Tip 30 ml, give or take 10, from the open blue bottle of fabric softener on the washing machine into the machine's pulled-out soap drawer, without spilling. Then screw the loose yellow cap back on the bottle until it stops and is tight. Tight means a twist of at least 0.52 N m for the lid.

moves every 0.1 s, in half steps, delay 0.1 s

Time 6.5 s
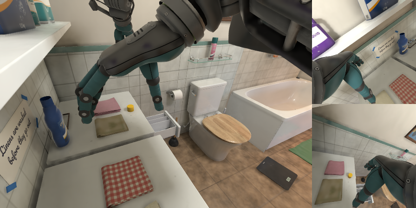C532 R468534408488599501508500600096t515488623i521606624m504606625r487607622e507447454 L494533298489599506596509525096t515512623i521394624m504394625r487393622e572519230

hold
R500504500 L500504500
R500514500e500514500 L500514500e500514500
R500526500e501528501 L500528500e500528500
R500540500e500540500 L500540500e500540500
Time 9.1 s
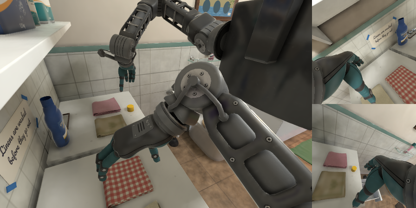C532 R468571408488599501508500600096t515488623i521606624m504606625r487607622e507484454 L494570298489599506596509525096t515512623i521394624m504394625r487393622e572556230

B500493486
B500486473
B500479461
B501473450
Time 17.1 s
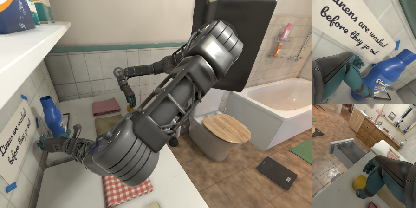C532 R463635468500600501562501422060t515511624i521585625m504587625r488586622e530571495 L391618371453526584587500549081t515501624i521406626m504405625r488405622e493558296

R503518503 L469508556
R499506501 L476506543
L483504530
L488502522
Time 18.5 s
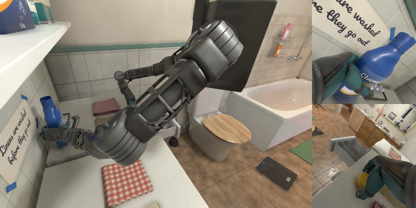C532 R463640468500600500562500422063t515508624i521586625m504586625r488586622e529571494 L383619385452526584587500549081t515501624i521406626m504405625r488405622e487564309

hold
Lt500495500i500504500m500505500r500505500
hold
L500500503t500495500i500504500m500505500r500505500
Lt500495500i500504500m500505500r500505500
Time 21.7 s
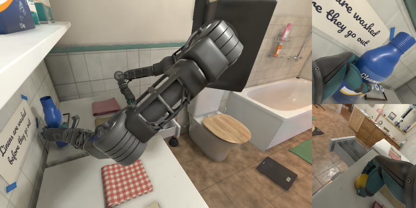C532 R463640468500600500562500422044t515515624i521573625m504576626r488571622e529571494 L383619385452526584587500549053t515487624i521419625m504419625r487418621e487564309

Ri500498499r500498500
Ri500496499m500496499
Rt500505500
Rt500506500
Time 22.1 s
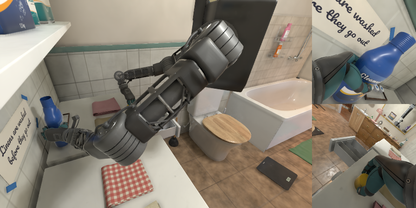C532 R463640468500600500562500422043t515517624i521574625m504576625r488569622e529571494 L383619385452526584587500549053t515487624i521419625m504419625r487418621e487564309

hold
hold
hold
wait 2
R500474500500496500500 L507474501e497482483
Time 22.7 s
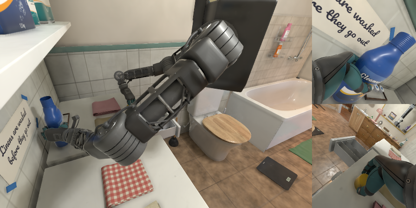C532 R463640468499600500562500422043t515516625i521573625m504576625r488569622e529571494 L383619385452526584587500549053t515487624i521419625m504419625r487418621e487564309

R503448500500488500500 L516450504e496468466
R500434500500478500500 L537430513
R497436500500468500500e481468518 L560430521
R497442500500464500500e472458518 L584448530
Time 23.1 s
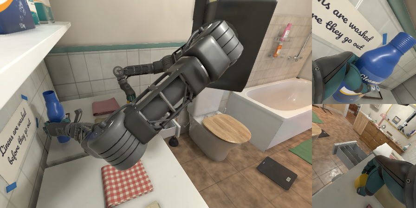C532 R463629467499600500571501429043t515516625i521573625m504576625r488569622e529570496 L389610387452527584587500549053t513487624i520419625m503419625r487417621e487559303

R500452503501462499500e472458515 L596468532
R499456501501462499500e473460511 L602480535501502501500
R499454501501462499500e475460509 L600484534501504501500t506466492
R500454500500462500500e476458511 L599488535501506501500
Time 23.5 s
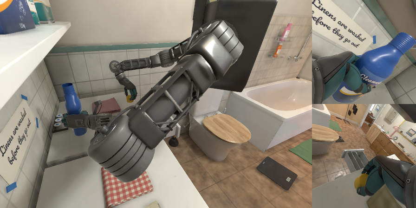C532 R464619468499600500587501451043t515516625i521573625m504576625r488569622e524561500 L409605394453527584587500549053t513487624i520419625m503419625r487417621e491556295

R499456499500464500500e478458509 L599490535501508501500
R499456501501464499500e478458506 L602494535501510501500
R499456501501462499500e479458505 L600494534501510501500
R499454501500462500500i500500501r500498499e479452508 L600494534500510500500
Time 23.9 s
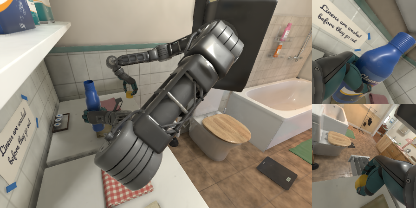C532 R464610468499600501597501477041t516517625i521571625m504575625r487570622e519553502 L431604401457526586590500544053t514488624i520419625m503419625r487418621e495557293

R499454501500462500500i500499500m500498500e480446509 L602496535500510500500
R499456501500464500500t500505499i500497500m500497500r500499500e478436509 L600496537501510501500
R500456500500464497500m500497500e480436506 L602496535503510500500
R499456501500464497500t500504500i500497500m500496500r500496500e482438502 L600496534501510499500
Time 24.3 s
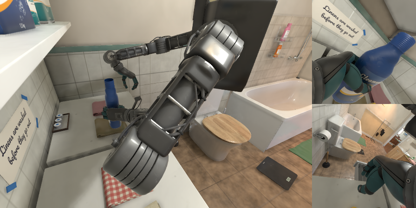C532 R464600468499600500600501504031t515524624i521569625m504571625r488568621e515541504 L452604408463526589592500539053t514488624i520419625m503419625r487418621e498560293

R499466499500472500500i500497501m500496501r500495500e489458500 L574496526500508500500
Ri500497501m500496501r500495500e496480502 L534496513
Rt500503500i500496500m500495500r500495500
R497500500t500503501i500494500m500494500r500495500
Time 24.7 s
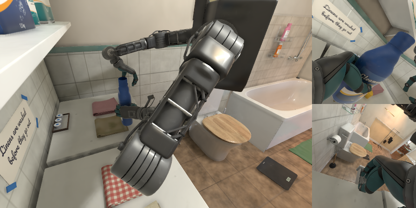C532 R464595467499600500598501520024t515527624i521565626m504567626r488563622e513532504 L465604413466526590594500535053t514488624i520419625m503420625r487418621e500564294

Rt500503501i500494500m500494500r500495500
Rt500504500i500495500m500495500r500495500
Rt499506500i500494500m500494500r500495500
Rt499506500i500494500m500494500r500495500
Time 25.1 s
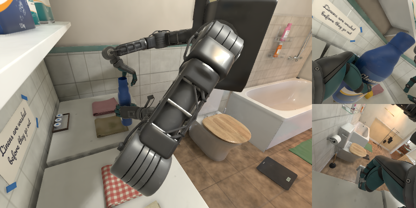C532 R464595467499600500598501519013t516531625i521559626m504560626r487557622e513532504 L465604412467526591594500535053t514488624i520419625m503420625r487418621e500565294

Rt500505500i500494500m500494500r500495500
Rt500499500i500499500m500502500r500504500 L500496500
R491508495500496500500t500485500i500518500m500515500r500518500e491494489 L519496507500502500500
R483520489500494500500t500473500i500532500m500530500r500532500e487500476 L544496514500504500500t506466492i500519497
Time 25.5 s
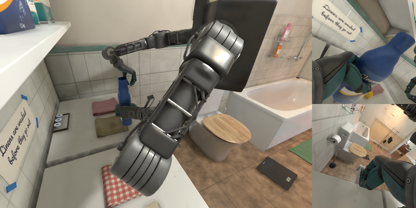C532 R464595467499600500598501520005t515535625i521554626m504556626r487555622e513532504 L465604412467526591594500535053t514488624i520419625m503419625r487418621e500565294

R477528484500492500500t500475500i500526500m500524500r500527500e481502465 L571498523500506500500
R477532484500492500500t500484499i500517499m500515499e480508462 L587498530501508499500
R477530484500492500500m500507499r500507500e483512462 L596498532501508499500
R477532484500492500500r500503500 L597498534501508499500
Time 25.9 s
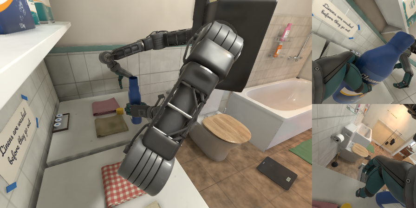C532 R459601464500600500597500525060t515508625i521584626m504583625r487585622e509533498 L481604418471526592595500530053t515488624i520419625m503420625r487418621e503569296

R474532484501490501500m500503500 L599506535503508494500
R473532482501490501500i500501500 L596514535504506490500
R474532481500492500500 L593522535505504483500e534544540
R475532482500492500500 L592528534506502479500e535544541
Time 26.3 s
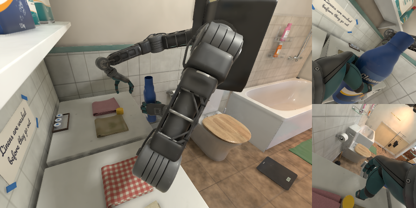C532 R454608461500600500595500531065t515507624i521587626m504587625r487587622e506535489 L501606425476526594596494526053t515488624i520419625m503420625r487418621e509578303

R474530484500492503500 L593532535506502476500e541542541
R477528484500492503500 L592536534508502474500e547538541
R478528485500492500500 L590536535506502473500e549534541
R480526486500492500500 L589536534506500473500e551532542
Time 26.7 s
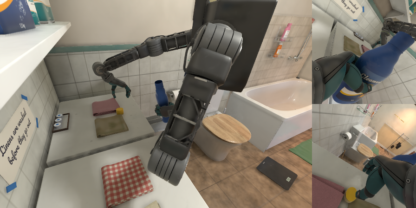C532 R449614457500600500593500537065t515507624i521587626m504587625r487587622e504538478 L521614432482525595594476524053t515488624i520419625m503420625r487418621e517587312

R483518489500494500500 L590534535506500473500e552530541
R487514493501496501500 L592536534506500473500e554526539
R490512493501496501500 L584534533506500476500e551522537
R490510493 L574530529506502479500e545516534
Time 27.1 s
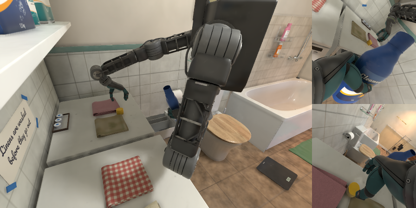C532 R446618455500600500591500540065t515507624i521587626m504587625r487587622e503541466 L540622440486524596588458523053t515487624i520419625m503419625r487418621e528593320

R493506496500498500500 L549516518504502484500e527508520
L521504506
hold
hold
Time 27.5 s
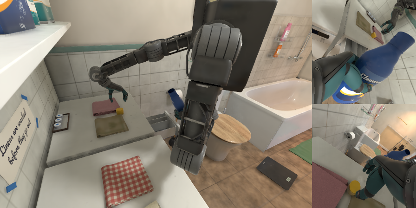C532 R445620454500600500591500542065t515507624i521587626m504587625r487587622e503542461 L548626443488522597584450522053t515487624i520419625m503419625r487418621e535596325

R500500500
hold
L499496501
L497496503
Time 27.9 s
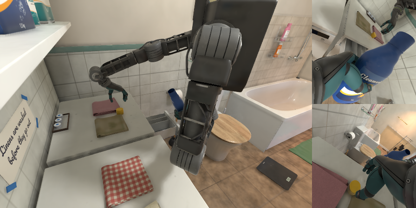C532 R445620454500600500591500542065t515507624i521587626m504587625r487587622e503542460 L548626443489523597584450522053t515487624i520419625m503419625r487418621e535596325

hold
hold
hold
R500508503496488502500
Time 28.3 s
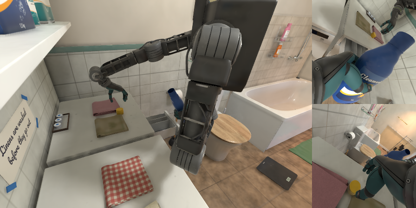C532 R445620454500600500591500542065t515507624i521587626m504587625r487587622e503542460 L548626443489523597584450522053t515487624i520419625m503419625r487418621e535596325

R499516504494474503500
R497520509493468502500 Lt504466492m501512497r500505500
R497520506493466502500
R497522503492464503500e505508535
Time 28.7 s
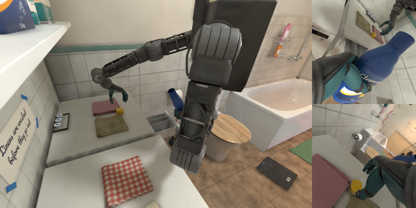C532 R445623455499600496582503557065t515507624i521587626m504587625r487587622e503542466 L548626443489523597584450522053t514487624i520419625m504419625r487418622e535596325

R497524506492464503500e507512534
R499532504492466503500e508522524
R497540503493468502500e512524511
R499546499496478502500e510526493
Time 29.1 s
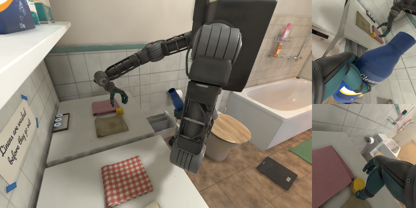C532 R444630456499599489563509577065t515507624i521587626m504587625r487587622e505546472 L548626443489523597584450522053t513487624i520419625m504419625r487417622e535595325

R497548497496488502500e508528477 Lt507466492
R497540494499494501500e508526471
R498530496e508520474
R500516497
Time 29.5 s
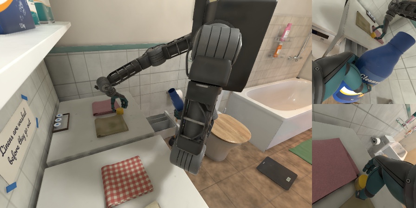C532 R444638455499599488558510581065t515507624i521587626m504587625r487587622e507551467 L548626443489523597584450522053t514487624i520419625m504419625r487417622e535596325

hold
hold
hold
Rt500506500i500495500m500495500r500495500
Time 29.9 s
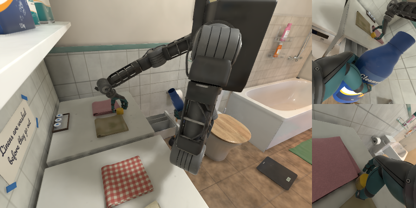C532 R444639455499599488558510581065t515507624i521587626m504587625r487587622e507551466 L548626443489523597584450522053t514487624i520419625m504419625r487417622e535596325

hold
Rt500506500m500495500r500495500
Rt500505500i500495500m500495500r500495500
Rt500504500i500495500m500495500r500495500
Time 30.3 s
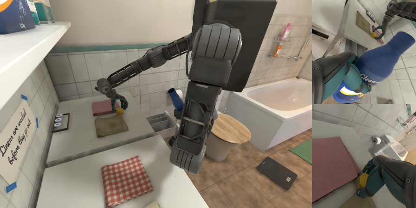C532 R444639455499599488558510581054t515513624i521582626m504582625r487582622e507551466 L548626443489523597584450522053t514487624i520419625m504419625r487417622e535596325

Rt500504500i500495500m500495500r500495500
Rt500504500i500495500m500495500r500495500
Rt500504500i500495500m500495500r500495500
Rt500499500i500494500m500501500r500494500
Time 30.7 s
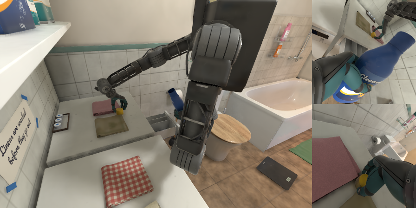C532 R444639455499599488558510581045t515516624i521576626m504577626r487575622e507551466 L548626443489523597584450522053t514487624i520419625m504419625r487417622e535596325

Ri500494500m500501500r500494500
Ri500494500r500494500
Rt500504500i500499500m500498500r500498500 Lt507466492
Rt500509499i500499499m500497499
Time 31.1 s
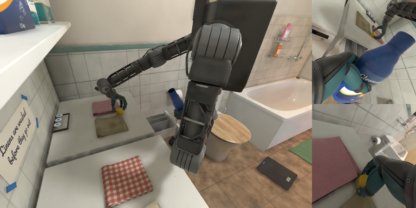C532 R444639455499599488558510581045t515514624i521570626m504577626r487569622e507551466 L548626443489523597584450522053t514487624i520419625m504419625r487417622e535596325

hold
Ri500497499m500497499r500498499
Rm500497500
hold
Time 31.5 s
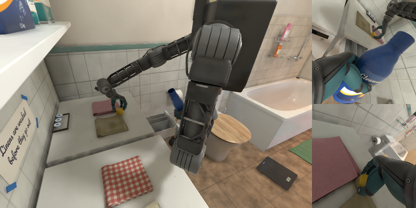C532 R444639455499599488558510581042t515517624i521571625m504576625r487570622e507551466 L548626443489523597584450522053t515487624i520419625m504419625r487418622e535596325

hold
R501480501r501499500 L507510501504500487500
R504458504500498500500 L517526502506500473500
R506438508 L521536504507500466500
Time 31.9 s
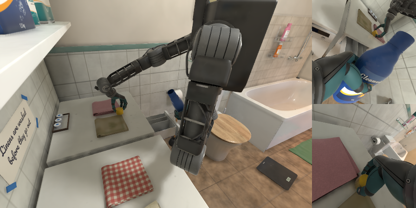C532 R444636455499599488558511581042t515517624i521571625m504575625r487569622e507551468 L549628443490522597581445521053t515487624i520419625m504419625r487418622e535596325

R512428508501498499500 L523534505507500466500
R516414507504498498500 L521534504507500466500
R520406505504498498500 L523534502509500464500e496498496
R524402504504498498500e497442552 L520530502509500464500
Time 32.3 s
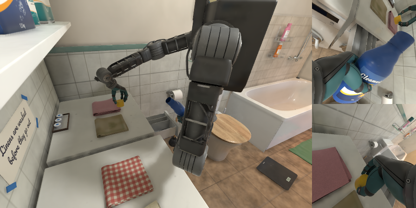C532 R447620456499599490556509582042t515517624i522571625m504575626r488570622e506544481 L554636444495518598565426517053t515487624i520418625m504419625r487418622e536596324

R524404504506496500500e493422543 L516524501509500467500
R526404505507496498500e493404534 L510516501508502471500
R526404505506496497500e494398524 L508512500506502473500
R524402506506498497500e498392517 L506508500505500477500e491498492
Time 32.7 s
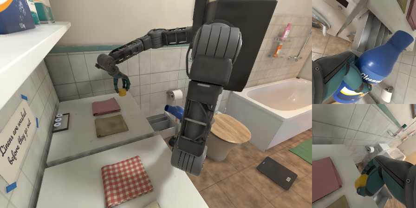C532 R452600457499600494554506584042t515517624i522571625m504575626r488570622e505529491 L557641445499513599547413512053t516487624i520418625m504419625r487417622e535595323

R523402505504498498500e505392510 L504504501505500483500e497500494
R524402504504498498500e510398507 L503502503504500487500
R524404504506496497500e514408502 L504500501502500489500t503468492i500522497
R521410504506496497500e516422501
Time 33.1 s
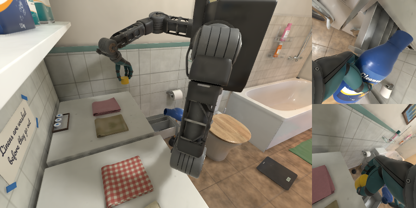C532 R457579457499600497552503585042t515517624i522571625m504575626r488570622e506507494 L558642445500510599536407509053t517486624i520418625m504418625r487417622e534595322

R519422504504498498500e517428497
R511452502e513450495
Re504482496
R501500499501500499500 L500498500
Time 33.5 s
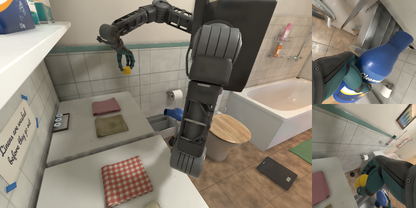C532 R460566458500600499551501586042t515517624i522571625m504575626r488570622e510492494 L558642445500510599535407509053t516486624i521417626m504418625r487417622e534595322

hold
hold
L503498494503500494500
L508498488503500491500
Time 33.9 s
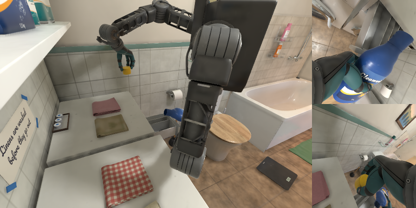C532 R460566458500600500551500586042t515517624i522571625m504575626r488570622e510492493 L558642445500510600535407509053t516486624i521417626m504418625r487417622e534595322

L507498487
L504498496t502466491i500523496m500514497r501505499
hold
hold
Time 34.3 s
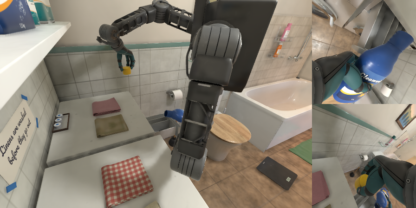C532 R460566458500600500551500586042t515517624i522571625m504575626r488570622e510492493 L559642443500509600532406509053t515486624i521417626m504418625r487416622e534594320

hold
Lr500505500
hold
L500498500501500496500
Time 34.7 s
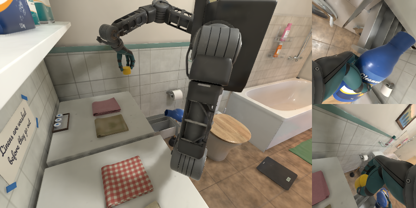C532 R460566458500600500551500586042t515517624i522571625m504575626r488570622e509492493 L559642443500509600532406509053t513486624i521417625m504417625r488415622e534594320

L500498500501500493500
L501498501503500491500
L501496501
hold
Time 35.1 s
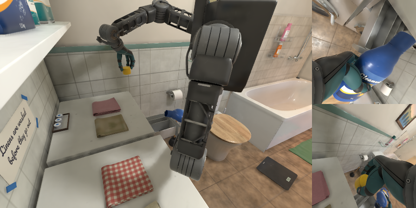C532 R460566458500600500551500586042t515517624i522571625m504575626r488570622e509492493 L559642443501508600528404507053t513485624i521417625m504417625r487415622e534594319

hold
hold
hold
L500498500500500497500
